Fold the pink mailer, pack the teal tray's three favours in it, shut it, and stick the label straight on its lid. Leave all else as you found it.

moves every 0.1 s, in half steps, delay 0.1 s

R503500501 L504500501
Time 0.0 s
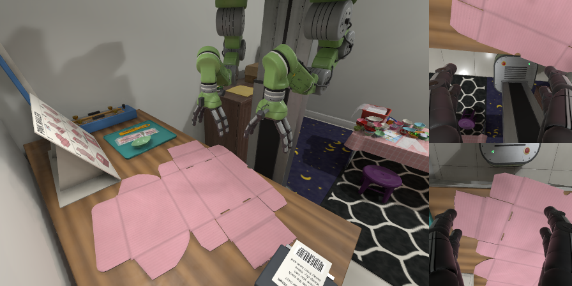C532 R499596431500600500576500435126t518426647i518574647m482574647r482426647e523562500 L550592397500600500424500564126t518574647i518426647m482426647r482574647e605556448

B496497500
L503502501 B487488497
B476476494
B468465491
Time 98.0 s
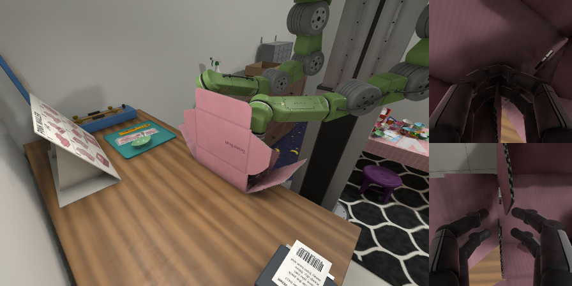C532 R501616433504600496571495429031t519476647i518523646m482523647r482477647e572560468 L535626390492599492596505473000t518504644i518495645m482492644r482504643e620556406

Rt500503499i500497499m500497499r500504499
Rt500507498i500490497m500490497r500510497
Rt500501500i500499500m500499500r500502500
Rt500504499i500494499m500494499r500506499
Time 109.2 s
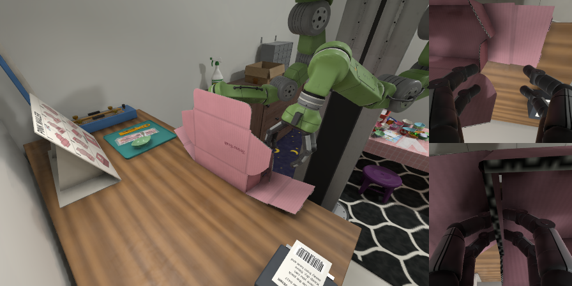C532 R497625428479595477571499430000t519495641i518509642m482507643r482493644e583570473 L553586369474596494570514430066t519541647i518459647m482459647r482541647e641551400

L452498501480498508500
L459500488488498505500
L470504482
L484504485
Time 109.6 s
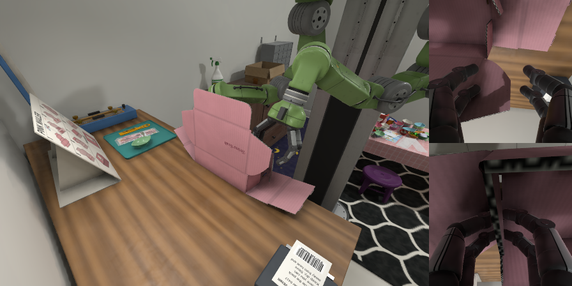C532 R497625428479595477571499430000t519495641i518509642m482507643r482493644e583570473 L544585367469594483570510429066t519541647i518459647m482459647r482541647e636552401

L496506501500500500500
L511518530506500492500
L524532556512500484500
L531538569516500480500e486496502
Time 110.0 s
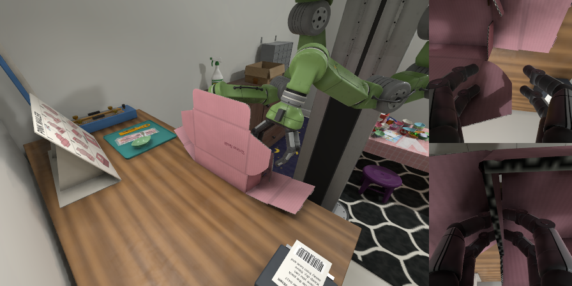C532 R497625428479595477571499430000t519495641i518509642m482507643r482493644e583570473 L545587370473595485570509430066t519541647i518459647m482459647r482541647e634552401

L531538569516502480500e482500498
L530542565518502481500e482498498
Re488508492 L527548559515500484500e485498498
L517560542510500488500
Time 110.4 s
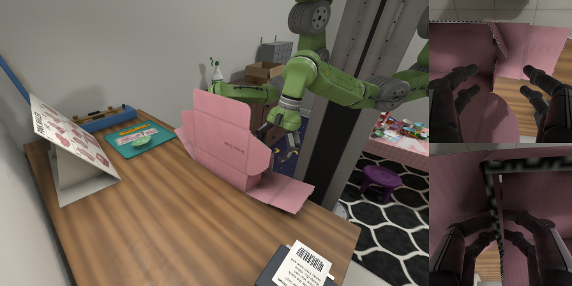C532 R497625428479595477571499430000t519495641i518509642m482507643r482493644e583569473 L552594383486599496571508430066t519541647i518459647m482459647r482541647e636552404

L507572526
L501576516
L498576513
L491558517
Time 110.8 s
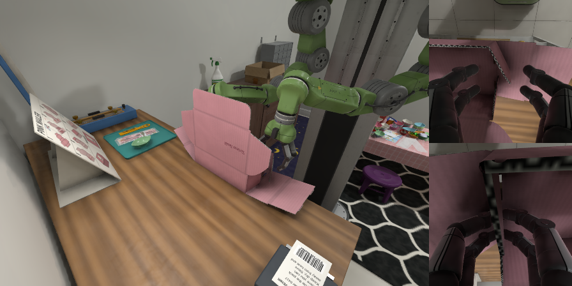C532 R497625428479595477571499430000t519495641i518509642m482507643r482493644e583569473 L554609389490600500571507430066t519541647i518459647m482459647r482541647e638556405

L482536522
L473520527
L469510531
L469504531
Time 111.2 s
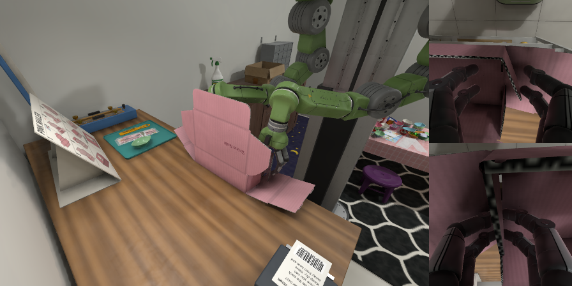C532 R497625428479595477571499430000t519495641i518509642m482507643r482493644e583569473 L550616394490600500571507430066t519541647i518459647m482459647r482541647e634558407

L472504528
L482504519
L494502505
L511494485
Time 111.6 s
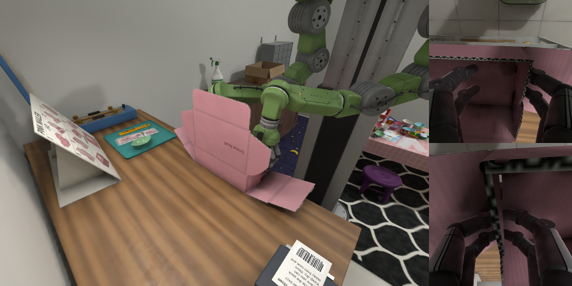C532 R497625428479595477571499430000t519495641i518509642m482507643r482493644e583569473 L546616398490599499571507430066t519541647i518459647m482459647r482541647e631557408

L523482468
L518462467
L510446472
L505438473
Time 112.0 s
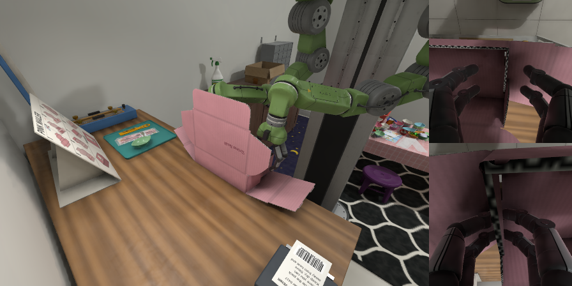C532 R497625428479595477571499430000t519495641i518509642m482507643r482493644e583569473 L549609392489599500571508430066t519541647i518459647m482459647r482541647e634556406

L510442466503500500500
L526458452506500503500
L541474438507500505500
L547482433507500507500
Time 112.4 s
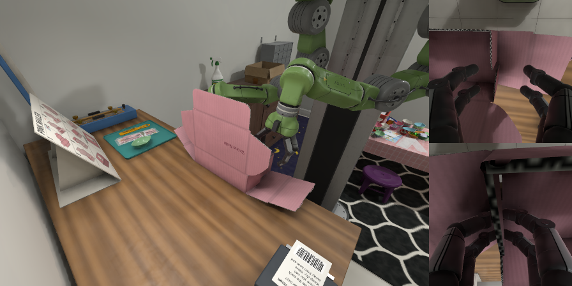C532 R497625428479595477571499430000t519495641i518509642m482507643r482493644e583569473 L554597381486599503571512431066t519541647i518459647m482459647r482541647e638552402

L548484431507500507500
L551484431508500506500
L545484437507500505500
L527492462503500503500
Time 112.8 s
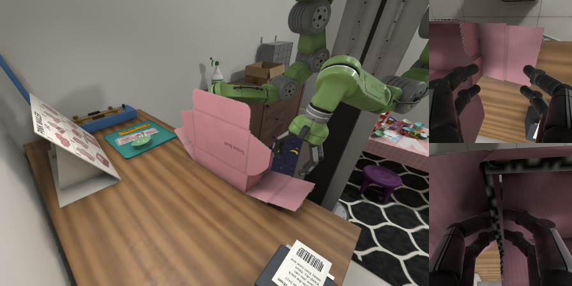C532 R497625428479595477571499430000t519495641i518509642m482507643r482493644e583569473 L564593367481598508570520432066t519541647i518459647m482459647r482541647e644552399

hold
hold
hold
hold
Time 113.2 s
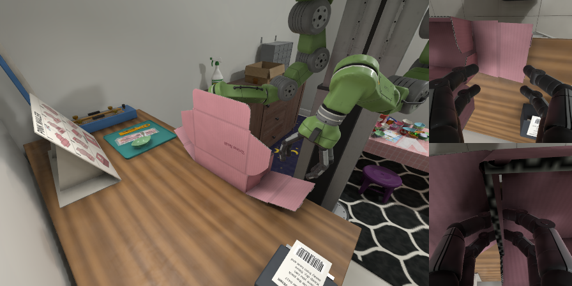C532 R497625428479595477571499430000t519495641i518509642m482507643r482493644e583569473 L566592364480598509570521432066t519541647i518459647m482459647r482541647e645551397

hold
L498506504
hold
hold
L497504503
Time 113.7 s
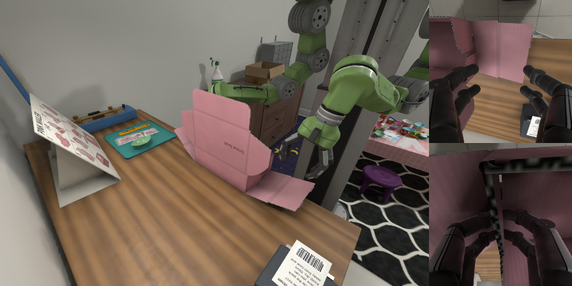C532 R497625428479595477571499430000t519495641i518509642m482507643r482493644e583569473 L566592364480598509570521432066t519541647i518459647m482459647r482541647e645551398

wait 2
R511546506491500502500
R511544506487500506500
R512544508487500509500
R512546508487500509500
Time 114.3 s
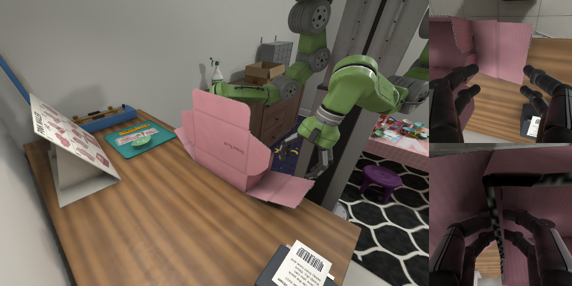C532 R497625428476593473571498430000t519495641i518509642m482507644r482493644e587571475 L565592364480598509570521432066t519541647i518459647m482459647r482541647e645551397

R512546508488500505500
hold
hold
L506532497504500502500
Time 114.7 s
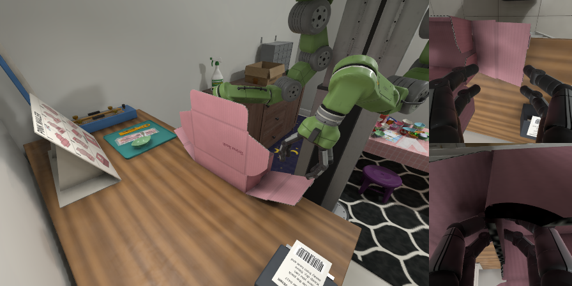C532 R497625428472591469571498430000t519496641i518509642m482507644r482493644e589571476 L566592364480598509570521432066t519541647i518459647m482459647r482541647e645551397

L512558492507500505500e492534483
R511546506497500500500 L516570488505500506500
L516570488505500506500
L515568489505500506500
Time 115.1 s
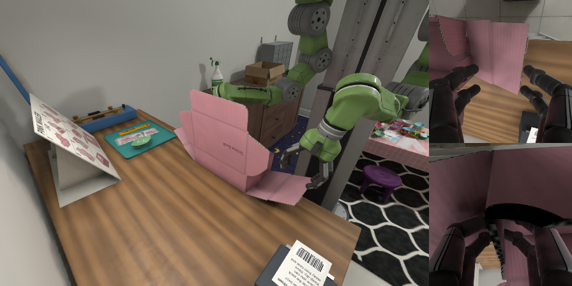C532 R497625428472591469571498430000t519496641i518509642m482507644r482493644e589573476 L568601362477597513569525432066t519541647i518459647m482459647r482541647e648557397

L513566494507500507500
L498546507508500509500
L482524519508500509500
L472492528505500509500
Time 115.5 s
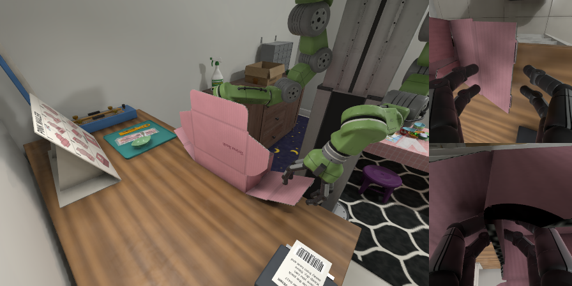C532 R497625428472591469571499430000t519496641i518509642m482507644r482493644e589573476 L569613360472594518568533434066t519541647i518459647m482459647r482541647e651562397

R511548506 L467466533
L464448535
L463440537499500499500
L460440539497500494500
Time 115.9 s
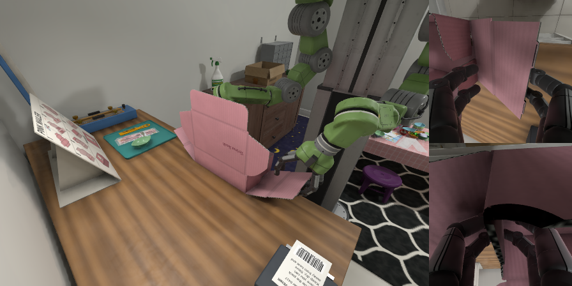C532 R497625428472591469571499430000t519496641i518509642m482507644r482493644e589573476 L563607366469593520566537435066t519542647i518459647m482459647r482541647e649560398

L457444542496500493500
L453454546495500494500
L448464550496500496500
L445478553
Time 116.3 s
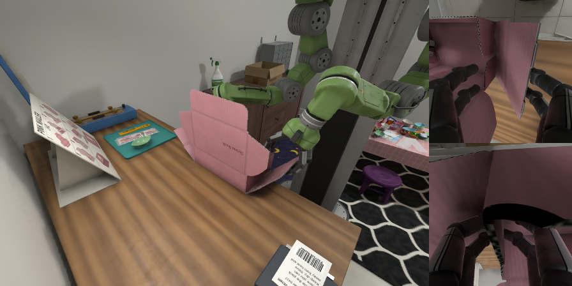C532 R497625428472591469571499430000t519496641i518509642m482507644r482493644e589573476 L555595375472594517568532434066t519542647i518459647m482459647r482541647e642554398

L444490554
L448504553505500506500
L454510545512500513500t500501500i500498500m500499500r500501500
L466518534516500518500
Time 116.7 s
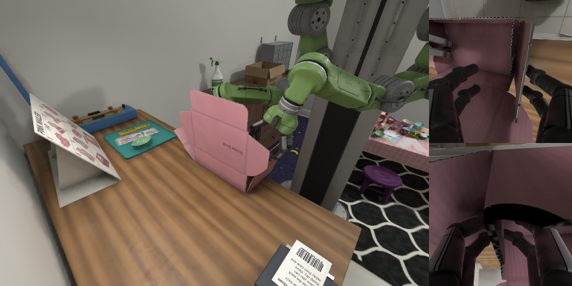C532 R497625428472591469571499430000t519496641i518509642m482507644r482493644e589573476 L543591386472594518568533434066t519542647i518459647m482459647r482542647e635551400

L476520524516500518500t499501500
L485522516513500515500
L491524511509500510500t500499500i500502500m500502500r500498500
L493524507507500507500
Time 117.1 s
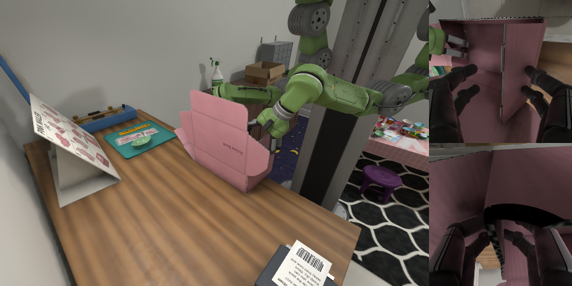C532 R497625428472591469571499430000t519496641i518509642m482507644r482493644e589573476 L538594391462588528563547438069t518543646i518458647m482458647r482543647e636555400

L495526507504500504500t500495500i500508499m500508499r500492499
L497524506t500493500i500511499m500511499r500489499
L498524504t500492500i500512499m500511499r500488499
L498520504t500502501i500495501m500495501r500504501
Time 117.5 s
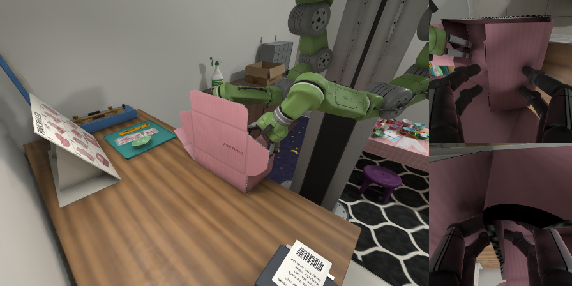C532 R497625428472591469571499430000t519496641i518509642m482507644r482493644e589573476 L537597392459586531562551440058t518538646i518464646m482465646r482536646e637557400

Lt500505501i500492501r500508501
Lt500507501
Lt500507501m500496500
Lt500508501
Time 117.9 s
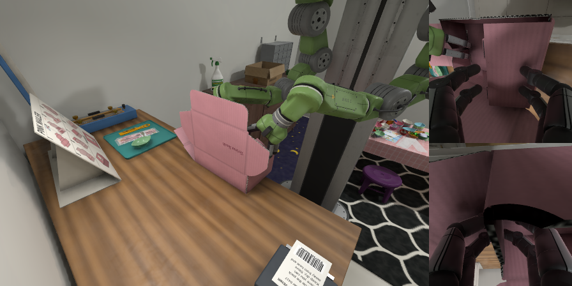C532 R497625428472591469571499430000t519496641i518509642m482507644r482493644e589573476 L537598392459586531561551440059t518536646i518461647m482461647r482539647e637557400

L499502501t500508501
Lt500508501
Lt500507500
hold
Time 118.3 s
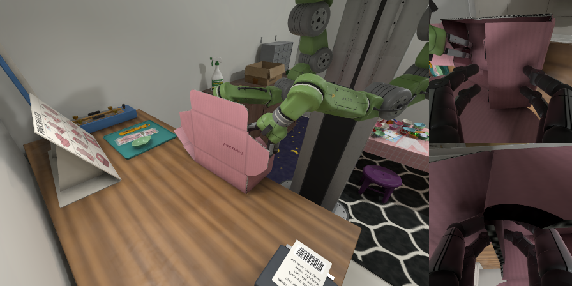C532 R497625428472591469571499430000t519496641i518509642m482507644r482493644e589573476 L537597392459586531561551440065t519542647i518460647m482460647r482540647e637557400

Lt500503500
Lt500501500
L501512504t500499500
L501518504t500498500
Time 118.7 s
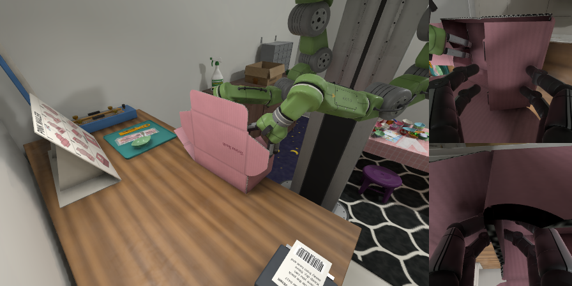C532 R497625428472591469571499430000t519496641i518509642m482507644r482493644e589573476 L537597392458586531561551440068t519545647i518460647m482460647r482540646e637557400

L503524503t500497500
L503524503
L503524503t500498501i500504500m500504500r500496500
Lt500499501i500502500m500502500r500498500
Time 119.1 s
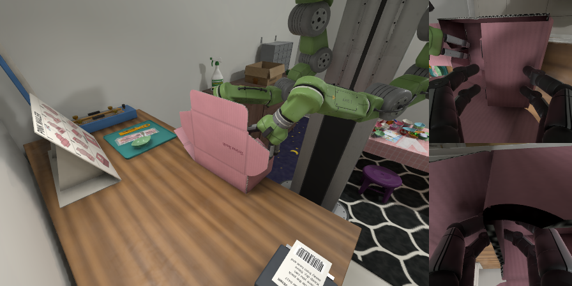C532 R497625428472591469571499430000t519496641i518509642m482507644r482493644e589573476 L537598391459586531561551440063t518540646i518460647m482460647r482540647e637557400

L503518503500500500500t500492499i500514498m500514498r500486498
L503518503t500481496i500529493m500529493r500471493
L503516503t500479495i500530491m500530491r500470491
L500514503500500500500t500472491i500535485m500535485r500465485
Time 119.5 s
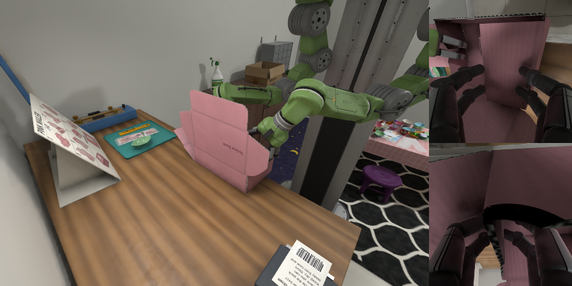C532 R497625428472591469571499430000t519496641i518509642m482507644r482493644e589573476 L538600391459586530561551439029t518526644i518480643m482480643r482520643e638558400

L500512503499500499500t500506504i500488505m500488505r500512505
L501510501t500515507i500479509
L501510501497500497500t500517508i500479509m500483508r500517508
L501512501496500496500t500512504
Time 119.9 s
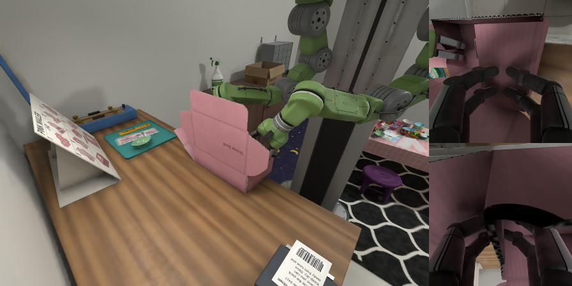C532 R497625428472591469571499430000t519496641i518509642m482507644r482493644e589573476 L538601391459586530562550439019t518518644i518483644m482482644r482518644e638558400

L500512503495500494500t500504502i500501500
L500512503495500494500t500496499i500508498m500508498r500492498
L500512503495500494500t500488496i500517494m500517494r500483494
L498512504495500494500t500479492i500529487m500530487r500470487
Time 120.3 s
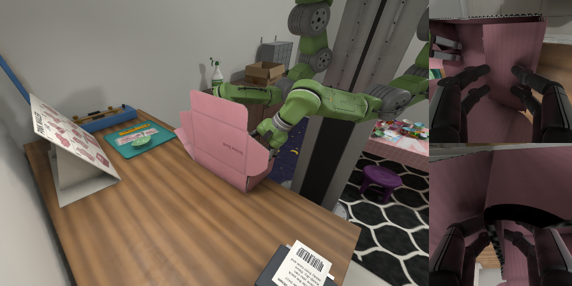C532 R497625428472591469571499430000t519496641i518509642m482507644r482493644e589573476 L538602391462589527563546438023t518519645i518480645m482480646r482520646e636558400

L498510504495500494500t500482492i500527487m500527487r500473487
L498508504495500494500t500482492i500525487m500525487r500476487
L498510504492500491500t500488495i500516493m500518492r500482492
L497512506487500485500t500511505i500486507m500488506r500512506
